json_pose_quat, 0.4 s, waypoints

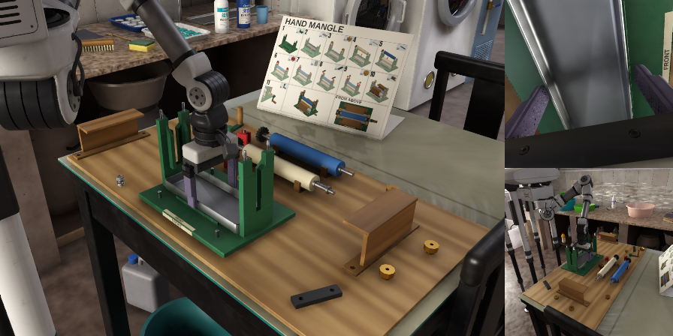R 553 -1 53, 0 0 -100, -100 -1 0, 100. Base. Camera 9 -705 609, 59 64 -49, 73 -68 0
{"arm": {"position": [0.553, -0.001, 0.053], "rotation": [0.002, 0.712, -0.703, 0.001], "gripper": 0.100}, "base": [0.000, 0.000, 0.000]}

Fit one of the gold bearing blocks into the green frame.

{"arm": {"position": [0.557, -0.002, 0.084], "rotation": [0.003, 0.717, -0.697, 0.002]}}
